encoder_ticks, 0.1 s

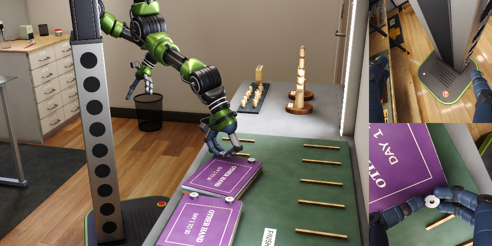R joints 69 -1 78 9 -39 166, 242 -620 50, 0 0 -100, -49 87 0, 13, tips 0 -16 129, 12 13 131, -12 16 130. L joints -1 -31 92 0 -101 -73, 79 134 35, -36 -61 -70, -58 74 -35, 126, tips 0 75 145, 12 -74 147, -12 -74 147. Torso joints 836. Base. Camera -107 -1707 612, 20 91 -37, 97 -22 -4
2838,2042,2939,2151,1609,3941,13,0,-16,129,12,13,131,-12,16,130,2040,1697,3090,2051,898,1214,126,0,75,145,12,-74,147,-12,-74,147,836,0,0,2048

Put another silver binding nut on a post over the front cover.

2838,2041,2945,2151,1605,3941,0,0,-14,128,12,11,129,-12,14,130,2040,1697,3090,2051,898,1214,126,0,75,145,12,-74,147,-12,-74,147,836,0,0,2048
